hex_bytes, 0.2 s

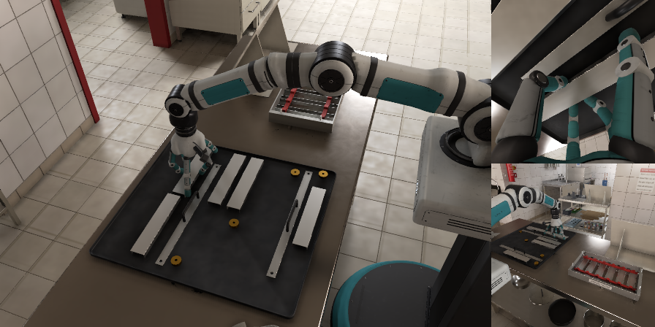R -197 913 938, 0 100 0, -94 0 35, 40, tips 0 -28 146, 99 -32 141, 16 23 146, -16 23 146, -96 -31 142. Base. Camera 933, -3 69 72, 100 4 0

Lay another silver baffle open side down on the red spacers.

7F7801803800800800D808008008007C781182280080080080080080083280F81C800800800
